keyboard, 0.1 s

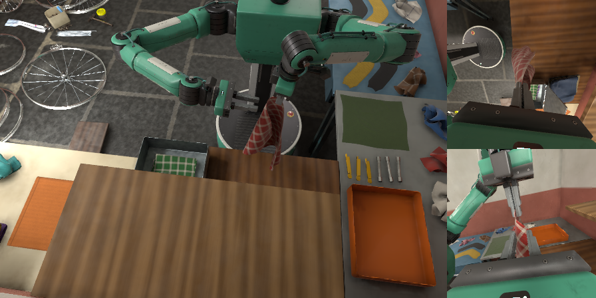R 91 812 591, 98 10 -17, -17 1 -99, 23. L 166 778 583, -7 100 2, -33 0 -95, 2. Base. Camera 1277, -1 88 47, 100 1 0

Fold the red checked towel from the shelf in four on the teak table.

R> d2 w1 z3 L> e3 x2
